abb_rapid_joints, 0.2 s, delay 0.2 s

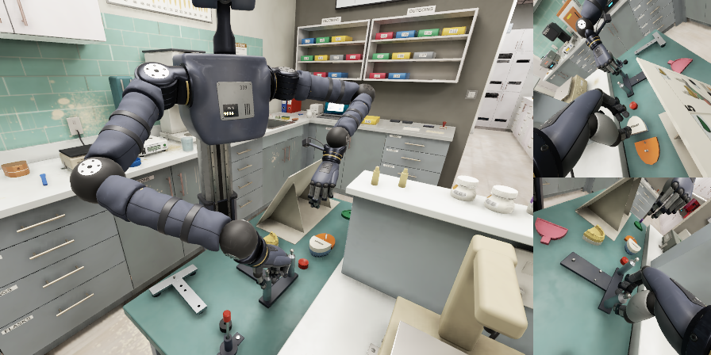R joints 53 36 -77 81 99 -61 -75, 473 -112 79, 0 0 -100, -27 96 0, 14, tips 15 33 124, 24 62 125, 6 61 125, -10 41 58, -22 40 53. L joints 73 68 -106 131 58 -34 8, 358 160 171, 0 0 -100, -44 90 0, 16, tips 15 -31 124, 24 -62 126, 7 -62 126, -10 -40 66, -21 -39 59. Torso joints 904. Base. Camera 867 -377 566, -77 51 -39, 55 84 1
T_ROB_R: MoveAbsJ [52.8,36.5,-77.4,81.3,98.7,-61.4,-74.7], vmax, fine, tool0;
T_ROB_R: g_MoveTo 13.8;
T_ROB_R: Set_thumb [14.5,32.9,124.4];
T_ROB_R: Set_index [23.9,62.1,125.1];
T_ROB_R: Set_middle [6.1,61.3,125.1];
T_ROB_R: Set_ring [-9.7,40.9,57.7];
T_ROB_R: Set_little [-21.5,40.3,52.5];
T_ROB_L: MoveAbsJ [72.6,68.1,-106.0,130.9,58.1,-34.1,7.6], vmax, fine, tool0;
T_ROB_L: g_MoveTo 16.0;
T_ROB_L: Set_thumb [15.1,-31.2,124.4];
T_ROB_L: Set_index [23.9,-62.3,125.9];
T_ROB_L: Set_middle [6.8,-62.0,125.6];
T_ROB_L: Set_ring [-9.8,-39.9,66.0];
T_ROB_L: Set_little [-21.0,-38.9,59.3];
Set_torso [904.1];
Set_base [0.0,0.0,0.0];

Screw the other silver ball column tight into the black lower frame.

T_ROB_R: MoveAbsJ [45.0,44.2,-74.4,98.7,67.3,-42.3,-18.5], vmax, fine, tool0;
T_ROB_R: g_MoveTo 0.0;
T_ROB_R: Set_thumb [16.0,47.6,119.8];
T_ROB_R: Set_index [22.7,55.7,123.2];
T_ROB_R: Set_middle [6.1,54.4,122.2];
T_ROB_R: Set_ring [-10.2,42.7,55.6];
T_ROB_R: Set_little [-21.4,40.8,51.5];
T_ROB_L: MoveAbsJ [72.6,68.2,-106.0,131.0,58.1,-34.1,7.5], vmax, fine, tool0;
T_ROB_L: g_MoveTo 16.4;
T_ROB_L: Set_thumb [14.6,-31.7,124.5];
T_ROB_L: Set_index [23.7,-62.8,125.7];
T_ROB_L: Set_middle [6.8,-61.9,125.6];
T_ROB_L: Set_ring [-10.1,-40.0,66.5];
T_ROB_L: Set_little [-20.7,-39.0,59.3];
